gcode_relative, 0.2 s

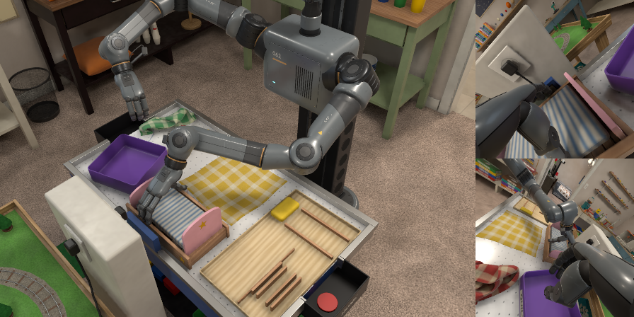R 540 -299 204, -1 0 -100, 37 93 0, 24, tips 17 26 123, 25 67 125, 6 67 124, -14 67 121. L 677 -41 63, 0 7 -100, -100 0 0, 96, tips 17 32 111, 31 -124 111, 6 -125 112, -20 -131 104. Base. Camera 1115 752 1070, -50 -52 -69, -70 72 -4

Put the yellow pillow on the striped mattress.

T1 G91 G1 X0.0 Y0.0 Z0.0 A0.0 B0.0 C0.0 S24.1
T2 M100 (index) -0.1 1.0 0.8
T2 M100 (middle) 0.0 -1.3 -0.7
